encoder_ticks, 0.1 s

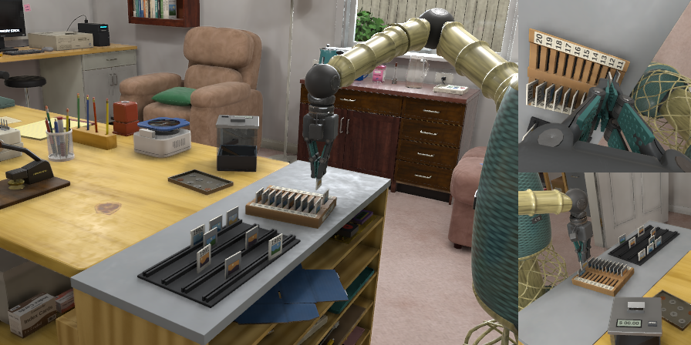R joints 120 42 64 122 108 75 156, 596 -112 113, -3 0 -100, -99 -11 3, 2. Torso joints 483. Camera 123 1116 550, 44 -84 -32, -88 -48 3
3418,2526,2771,3437,3281,2900,3823,2,483

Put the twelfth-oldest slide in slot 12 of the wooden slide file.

3419,2527,2765,3438,3280,2900,3839,0,483
